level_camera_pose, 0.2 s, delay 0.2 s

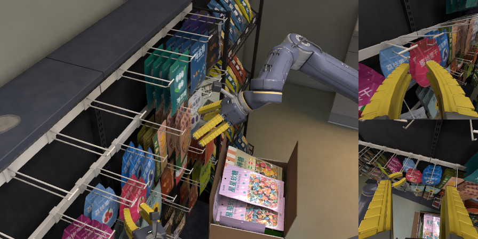R 55 770 931, -78 62 7, 15 9 98, 110. L -155 1044 830, -46 10 88, 88 12 45, 36. Camera 2135, 0 62 78, 100 1 0
R514693483422562507515509598110 L461761457454510588588512545036

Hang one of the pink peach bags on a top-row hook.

L459761460451509587587513548036
